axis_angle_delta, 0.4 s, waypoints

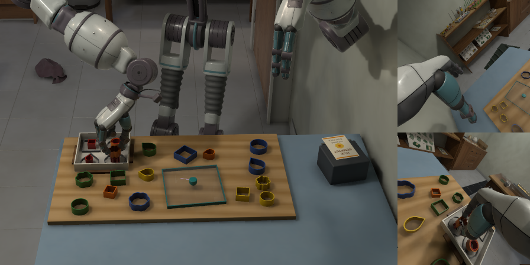R 657 -59 857, 0 0 -100, 71 -70 0, 14, tips 21 34 153, 23 82 155, 9 55 81. L 714 441 1280, 0 0 -100, -100 0 0, 119, tips 21 13 152, 30 -130 154, 6 -130 154. Base. Camera 2160 613 2077, -79 -21 -58, -27 96 1

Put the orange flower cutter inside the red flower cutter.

right position: 0.1 0.0 -0.3; rotation: 0.00 -0.01 1.00 1.0; gripper: 0.0; thumb: 0.1 0.6 -0.1; index: 0.1 -0.6 -0.1; middle: 0.0 0.0 0.0
left position: 0.0 0.0 0.0
base: 0.0 0.0 0.0
